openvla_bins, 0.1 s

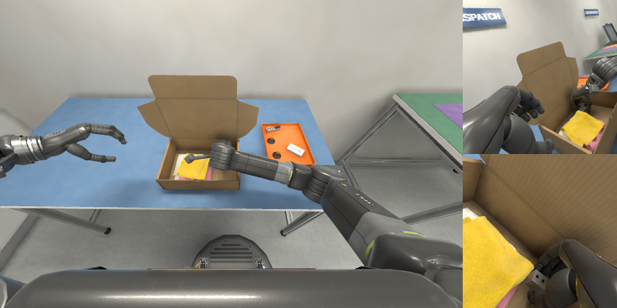R -56 17 679, 0 50 86, -11 -86 50, 30, tips 14 24 125, 21 68 126, 4 68 125, -13 69 122, -28 69 109. L -340 -14 454, 56 35 75, -47 88 -5, 44, tips 15 -17 124, 21 -76 125, 4 -76 125, -13 -76 122, -28 -78 110. Base. Head 0 52. Camera 1380, 0 -59 -81

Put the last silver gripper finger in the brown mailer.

128 128 127 128 128 128 77 128 128 128 128 128 128 128 128 128 128 128 128 128 128 128 128 128 128 128 128 128 116 128 128 128 128 128 128 128 128 128 128 128 128 128 128 128 128 128 128 128 128
